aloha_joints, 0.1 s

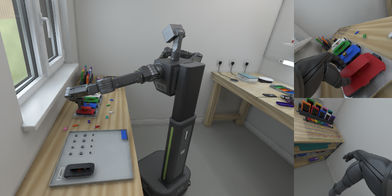R joints 102 72 -91 126 69 -75 56, 481 -266 1083, 0 -1 -100, 100 0 0, 81, tips 13 -11 103, 20 90 104, 5 89 105, -8 34 55, -18 33 50. L joints 40 78 -62 57 142 -58 -86, 449 555 867, 6 -11 -99, -77 63 -12, 27, tips 13 -19 104, 20 -58 105, 5 -58 105, -9 -36 47, -18 -35 43. Torso joints 738. Base. Camera -747 980 1525, 67 -62 -42, -65 -76 8
[0.700, 1.367, -1.075, 0.993, 2.486, -1.017, -1.510, 0.33, 0.013, -0.019, 0.104, 0.020, -0.058, 0.105, 0.005, -0.058, 0.105, -0.009, -0.036, 0.047, -0.018, -0.035, 0.043, 1.782, 1.264, -1.589, 2.193, 1.200, -1.304, 0.974, 1.00, 0.013, -0.011, 0.103, 0.020, 0.090, 0.104, 0.005, 0.089, 0.105, -0.008, 0.034, 0.055, -0.018, 0.033, 0.050, 0.738, 0.000, 0.000, 0.000]

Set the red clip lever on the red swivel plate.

[0.733, 1.356, -1.093, 0.998, 2.407, -1.018, -1.449, 0.14, 0.014, -0.037, 0.100, 0.019, -0.050, 0.103, 0.005, -0.051, 0.102, -0.009, -0.036, 0.047, -0.018, -0.034, 0.043, 1.782, 1.264, -1.589, 2.192, 1.201, -1.304, 0.974, 0.99, 0.013, -0.011, 0.103, 0.020, 0.090, 0.104, 0.005, 0.089, 0.105, -0.008, 0.034, 0.055, -0.018, 0.033, 0.050, 0.738, 0.000, 0.000, 0.000]
